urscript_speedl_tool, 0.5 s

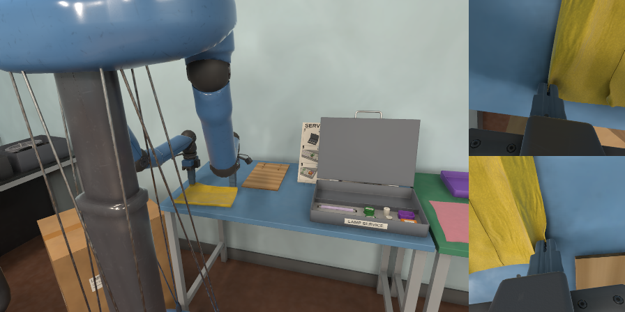R -41 620 1261, -2 100 -6, 29 6 95, 2. L -245 620 1325, -2 100 -6, -29 -6 -95, 2. Base. Camera 647, -2 35 94, 100 6 0

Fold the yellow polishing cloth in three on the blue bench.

speedl(in_tool([-0.001, -0.043, -0.043, -0.30, 0.00, -0.06]), a=5) # right
rq_move(255) # right
speedl(in_tool([0.004, 0.046, -0.044, 0.31, -0.01, -0.07]), a=5) # left
rq_move(255) # left
set_base([0.000, 0.000, 0.000])
